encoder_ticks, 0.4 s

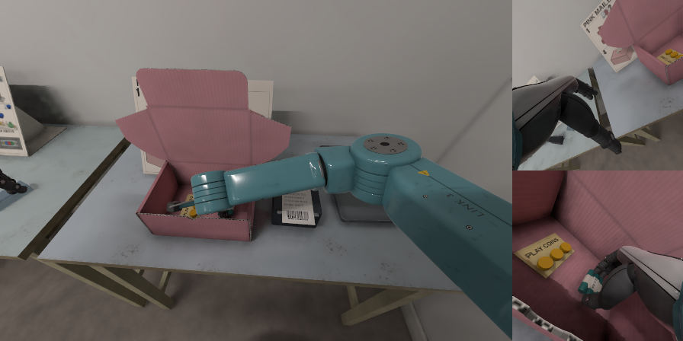R joints 89 3 -99 94 41 -91 105, 503 43 22, 0 0 -100, 99 -17 0, 45, tips 16 15 124, 21 75 125, 4 76 125. L joints 10 61 36 132 70 -101 23, 399 418 201, 0 0 -100, -100 0 0, 96, tips 15 12 123, 21 -106 124, 4 -106 125. Torso joints 236. Base. Head -6 46. Camera 178 -8 491, 69 -7 -72, -10 -99 0
3056,2087,923,3119,2513,1017,3242,45,16,15,124,21,75,125,4,76,125,2158,2748,2462,3549,2843,904,2305,96,15,12,123,21,-106,124,4,-106,125,236,0,0,2048,1982,2569

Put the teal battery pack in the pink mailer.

3052,2086,921,3118,2509,1019,3243,48,15,14,124,21,77,125,4,77,125,2157,2747,2462,3549,2843,904,2304,96,15,12,123,21,-106,124,4,-106,125,236,0,0,2048,1983,2569
